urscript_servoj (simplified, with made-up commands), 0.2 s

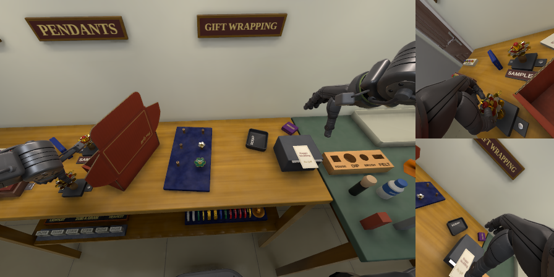R joints 142 84 -128 131 -104 72 -131, 435 -312 257, 0 0 -100, 100 0 0, 81, tips 13 -10 103, 18 89 104, 3 90 105, -11 90 102, -24 88 86. L joints 104 76 -128 121 44 -81 116, 437 407 70, 0 0 -100, -50 -86 0, 10, tips 15 -23 91, 15 -56 92, 5 -37 62, -8 -34 55, -18 -33 50. Torso joints 748. Base. Camera 131 -8 565, 65 -6 -76, -9 -100 0
right: servoj([2.4829, 1.4726, -2.2266, 2.2947, -1.8176, 1.2630, -2.2893])
right: rq_move(0)
right: set_thumb([0.013, -0.010, 0.103])
right: set_index([0.018, 0.089, 0.104])
right: set_middle([0.003, 0.090, 0.105])
right: set_ring([-0.011, 0.090, 0.102])
right: set_little([-0.024, 0.088, 0.086])
left: servoj([1.8114, 1.3246, -2.2302, 2.1102, 0.7665, -1.4124, 2.0250])
left: rq_move(222)
left: set_thumb([0.015, -0.023, 0.091])
left: set_index([0.015, -0.056, 0.092])
left: set_middle([0.005, -0.037, 0.062])
left: set_ring([-0.008, -0.034, 0.055])
left: set_little([-0.018, -0.033, 0.050])
set_torso([0.748])
set_base([0.000, 0.000, 0.0000])

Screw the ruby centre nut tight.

right: servoj([2.4824, 1.4717, -2.2273, 2.2939, -1.8174, 1.2620, -2.2893])
left: servoj([1.8119, 1.3212, -2.2332, 2.1074, 0.7690, -1.4129, 2.0270])
left: set_ring([-0.009, -0.033, 0.055])
set_base([0.000, 0.000, -0.0001])
